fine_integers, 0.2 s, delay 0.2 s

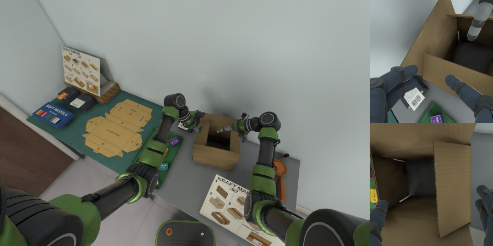R 586 -226 280, 20 19 -96, -14 -97 -22, 126, tips 0 -75 145, 12 74 146, -12 74 147. L 637 -53 320, 46 -50 -73, -89 -21 -40, 40, tips 0 29 146, 12 -28 147, -12 -28 147. Base. Camera 108 3 1032, 59 3 -81, 6 -100 0
58599,-22643,28005,-29122,2375,-2679,12610,0,-7545,14530,1152,7431,14635,-1151,7429,14651,63699,-5262,32004,21170,-19214,11152,4045,0,2934,14573,1151,-2827,14651,-1151,-2815,14658,0,0,0

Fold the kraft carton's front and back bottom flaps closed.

59375,-21281,28836,-29744,2575,-2647,12610,0,-7553,14524,1151,7431,14638,-1152,7448,14610,62809,-5236,31915,9776,-28144,13751,4048,0,2983,14557,1152,-2806,14650,-1152,-2778,14651,-4,-10,-4
